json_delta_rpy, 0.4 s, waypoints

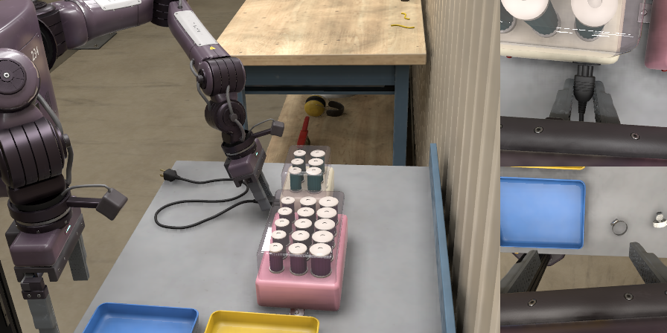R 291 -400 241, 0 0 -100, 0 -100 0, 110. L 500 171 31, 33 -4 -94, -12 -99 0, 23. Camera 601 -1039 767, -9 88 -47, 100 6 -7

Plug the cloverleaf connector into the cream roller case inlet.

{"right": {"position": {"x": 0.4, "y": -0.5, "z": 0.3}}, "left": {"position": {"x": 7.0, "y": -0.8, "z": 0.6}, "rotation": {"roll": 0.0, "pitch": 0.7, "yaw": -0.1}, "grip": 0.00}}
